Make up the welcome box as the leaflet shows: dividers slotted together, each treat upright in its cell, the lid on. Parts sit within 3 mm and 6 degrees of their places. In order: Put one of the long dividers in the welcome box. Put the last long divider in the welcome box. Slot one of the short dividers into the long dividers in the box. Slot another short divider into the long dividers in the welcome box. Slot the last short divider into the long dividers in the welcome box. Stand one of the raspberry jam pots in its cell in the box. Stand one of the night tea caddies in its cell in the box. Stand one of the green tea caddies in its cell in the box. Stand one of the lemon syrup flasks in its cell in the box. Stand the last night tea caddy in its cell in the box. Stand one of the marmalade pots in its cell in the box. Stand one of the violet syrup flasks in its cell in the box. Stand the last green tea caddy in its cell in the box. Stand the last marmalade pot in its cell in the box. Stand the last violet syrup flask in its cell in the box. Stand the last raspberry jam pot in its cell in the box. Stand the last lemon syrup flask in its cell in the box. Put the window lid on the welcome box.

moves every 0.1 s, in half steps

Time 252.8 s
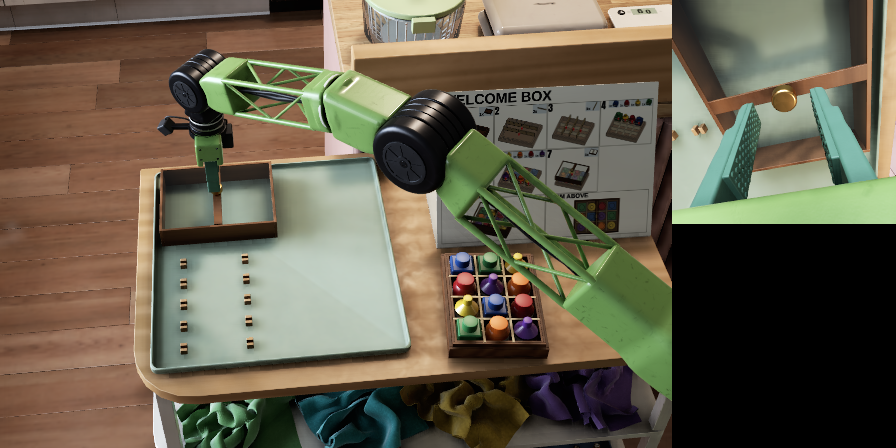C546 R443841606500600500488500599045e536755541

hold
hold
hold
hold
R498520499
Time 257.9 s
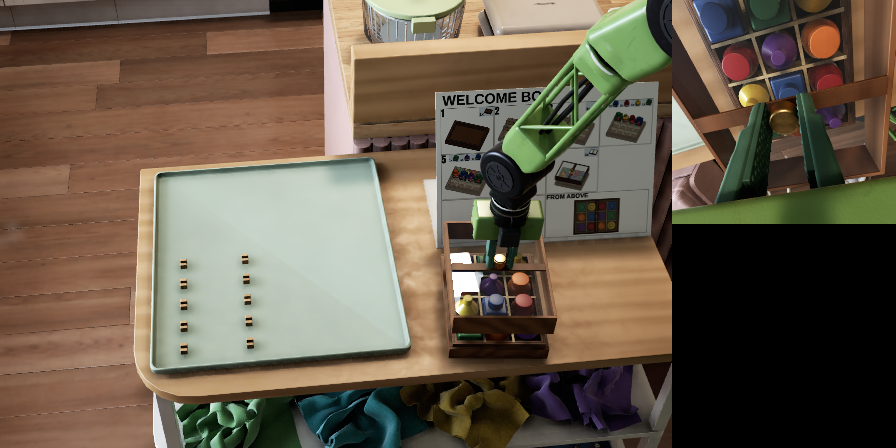C546 R573832544500600500600500500023e613668504

hold
hold
hold
R500500500
hold
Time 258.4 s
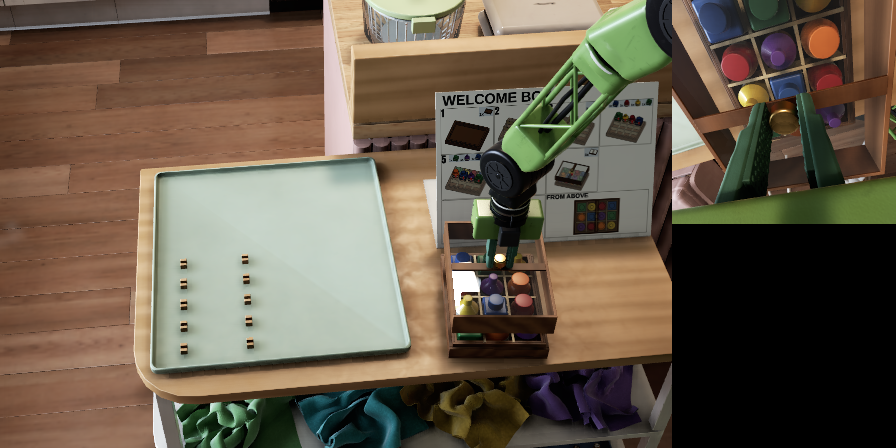C546 R573832544500600500600500500023e613668505

R500500500
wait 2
R501518498
R501534498
R499540502
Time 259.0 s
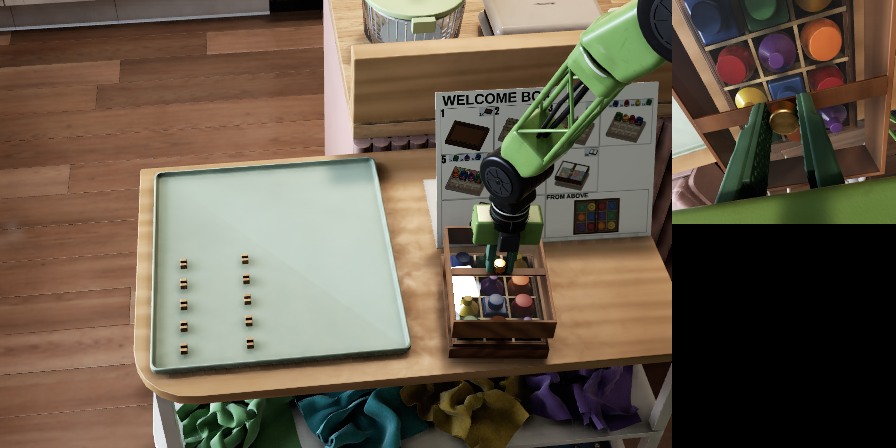C546 R573836544500600500600500500023e610670507

R500534500
R500526500
R501518498
R501512498
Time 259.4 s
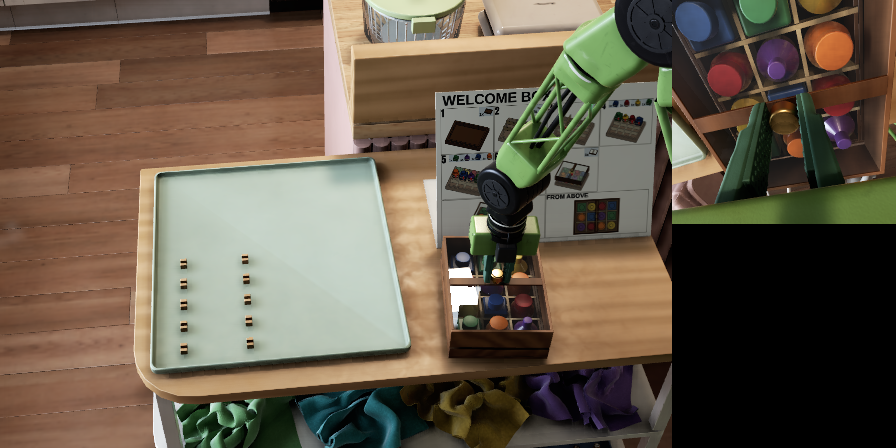C546 R573842544500600500600500500023e606673512

R500512500
hold
hold
hold
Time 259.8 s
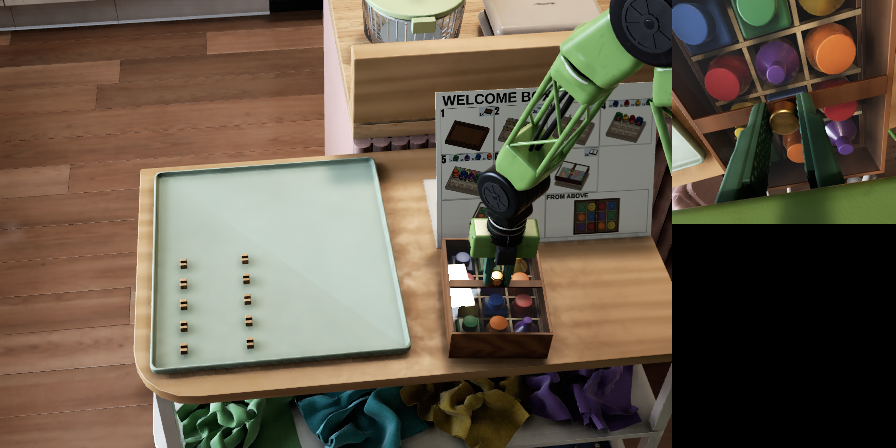C546 R573844544500600500600500500023e605674513

R501502498500500500515
hold
hold
hold
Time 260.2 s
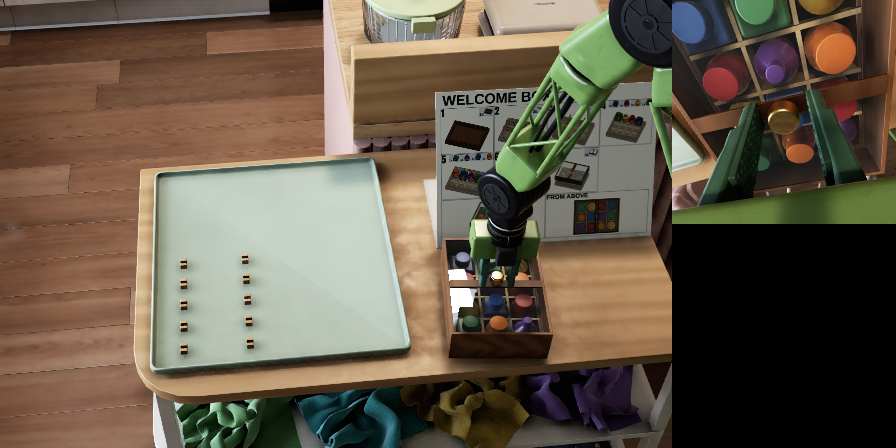C546 R573844544500600500600500500038e605674513

R500482500
R500450500
R502418497500500500540
R506400492500500500540
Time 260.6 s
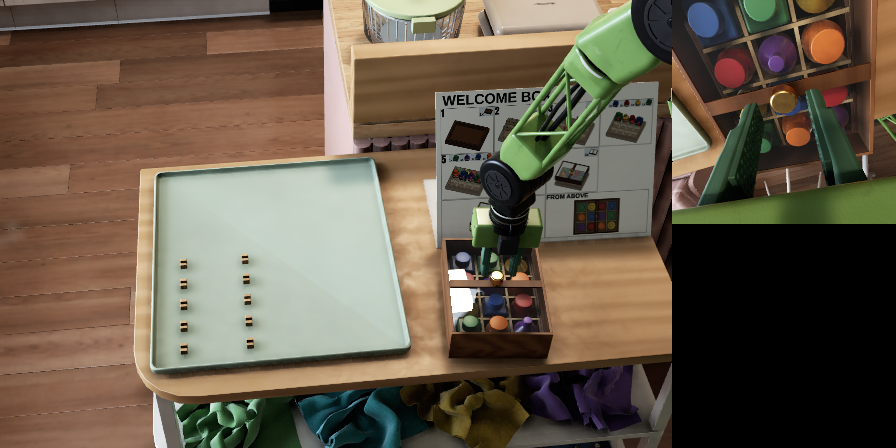C546 R573834544500600500600500500041e612669506

R509404492500500500540
R509418492500500500540
R507448495500500500538
R502478497
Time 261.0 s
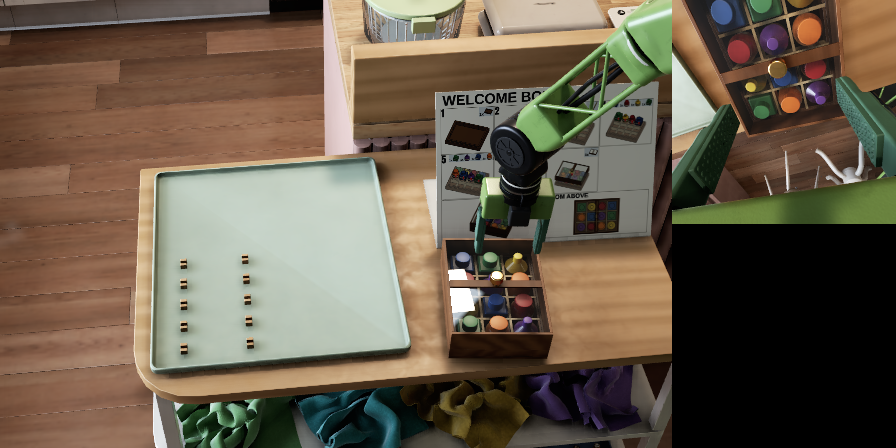C546 R575817542499600500600501500095e624661494

hold
hold
hold
hold
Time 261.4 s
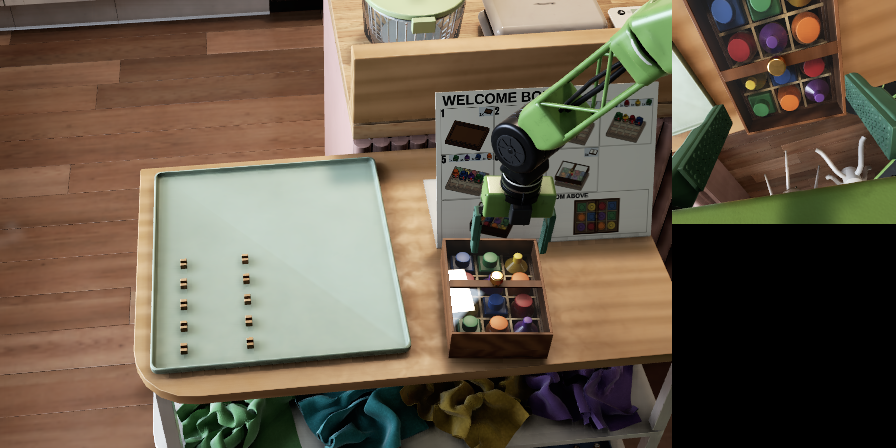C546 R575817542499600500600501500104e625661493

R500500500
hold
hold
hold
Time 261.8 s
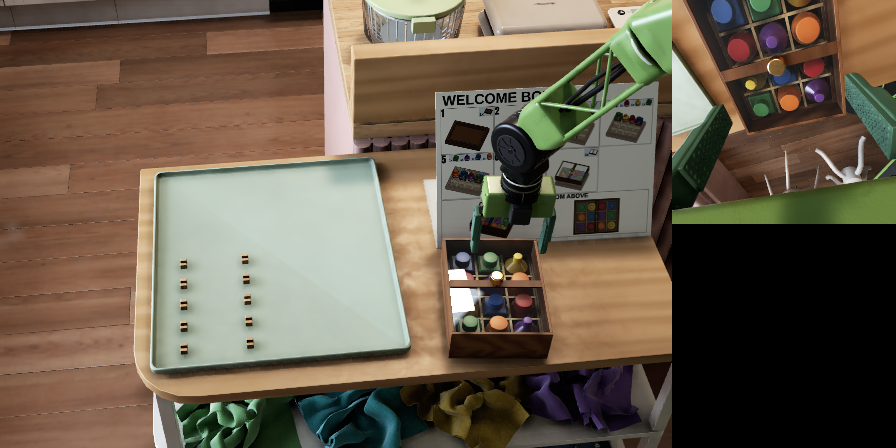C546 R575817542499600500600501500104e625661493

hold
hold
hold
hold
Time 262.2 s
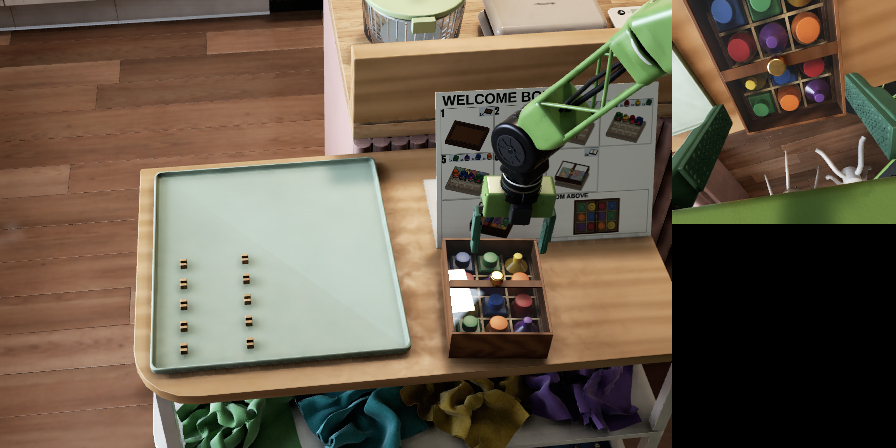C546 R575817542499600500600501500104e625661493

done
